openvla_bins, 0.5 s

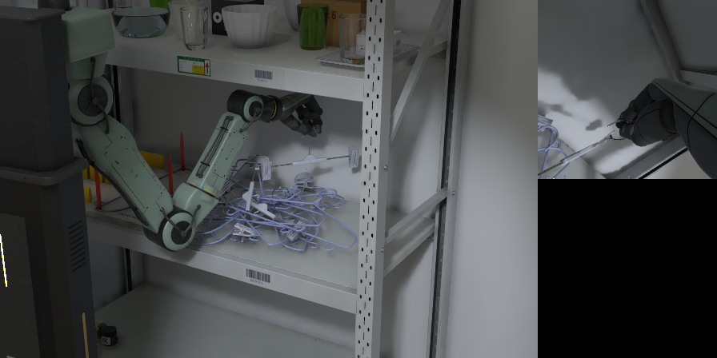R 116 -130 2242, 61 61 51, 38 -78 49, 0, tips 19 51 148, 31 60 150, 8 58 149, -14 52 68. Base. Camera 901, -1 -94 -35

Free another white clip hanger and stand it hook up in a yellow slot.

106 106 133 157 107 124 0 127 127 128 128 128 128 128 127 128 128 128 128 128 128 128
